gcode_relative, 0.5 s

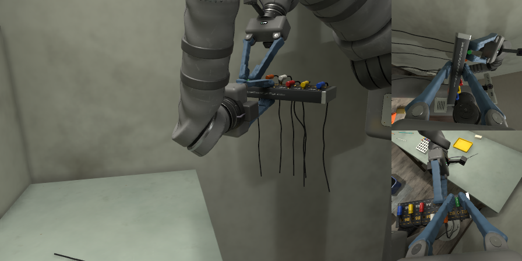R 327 271 313, -9 64 -77, 99 14 0, 9. L 277 275 281, 14 -99 8, -1 8 100, 24. Camera -161 899 417, 71 -65 -28, -69 -73 -5

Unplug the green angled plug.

T1 G91 G1 X0.0 Y0.0 Z0.0 A0.0 B0.0 C0.0 S0.1
T2 G91 G1 X-0.2 Y0.2 Z-11.4 A0.0 B0.0 C0.0 S0.0
